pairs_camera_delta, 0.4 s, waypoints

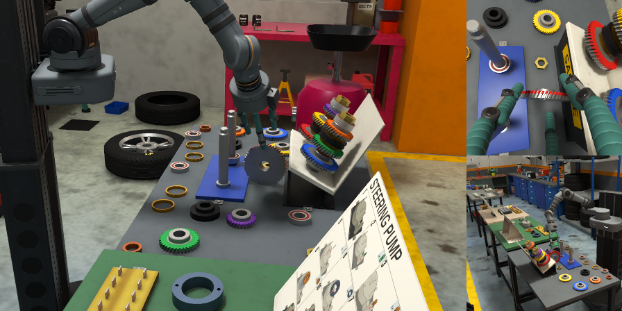R 78 -61 1392, 20 59 78, 81 -55 21, 69. Base. Camera 583, 2 -93 -38

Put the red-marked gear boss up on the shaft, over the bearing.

position x=+5 y=-26 z=+26 rotation rx=-23.3 ry=-12.1 rz=-4.6 | base forward=+0 left=+0 turn_left=+0.0
